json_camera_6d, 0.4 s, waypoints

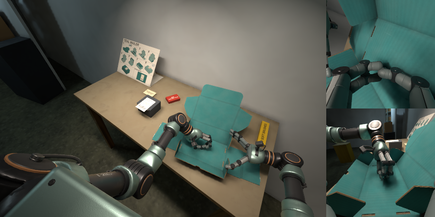R 303 184 656, -89 -17 42, 43 -61 67, 126, tips 0 -102 125, 12 103 129, -12 103 128. L 238 208 739, 72 63 28, -68 57 46, 0, tips 0 4 128, 12 -4 131, -12 -4 130. Base. Camera 693, 0 -70 -71
{"right": {"position": [0.303, 0.184, 0.656], "rotation": [-0.141, -0.776, -0.615, 0.430, -0.607, 0.668], "gripper": 0.126, "thumb": [0.000, -0.102, 0.125], "index": [0.012, 0.103, 0.129], "middle": [-0.012, 0.103, 0.128]}, "left": {"position": [0.238, 0.208, 0.739], "rotation": [-0.125, 0.525, -0.842, -0.679, 0.574, 0.458], "gripper": 0.000, "thumb": [0.000, 0.004, 0.128], "index": [0.012, -0.004, 0.131], "middle": [-0.012, -0.004, 0.130]}, "base": [0.000, 0.000, 0.000]}

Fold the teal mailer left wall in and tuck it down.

{"right": {"position": [0.297, 0.204, 0.658], "rotation": [-0.166, -0.701, -0.693, 0.430, -0.684, 0.589], "gripper": 0.126, "thumb": [0.000, -0.102, 0.125], "index": [0.012, 0.103, 0.129], "middle": [-0.012, 0.100, 0.130]}, "left": {"position": [0.237, 0.222, 0.746], "rotation": [-0.141, 0.514, -0.846, -0.650, 0.597, 0.471], "gripper": 0.000, "thumb": [0.000, 0.006, 0.128], "index": [0.012, -0.003, 0.130], "middle": [-0.012, -0.002, 0.129]}, "base": [0.000, 0.000, 0.001]}
